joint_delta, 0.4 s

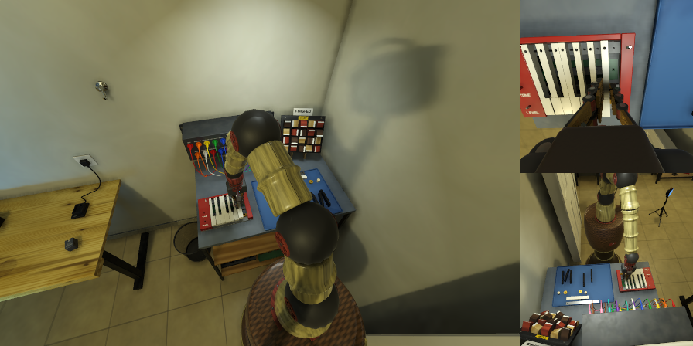R joints 7 22 37 93 0 27 12, 557 -60 63, 0 0 -100, -31 -95 0, 12. Torso joints 276. Base. Camera 43 148 963, 54 -36 -76, -55 -84 0

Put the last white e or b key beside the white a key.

R500508503496500493500496 B500500500
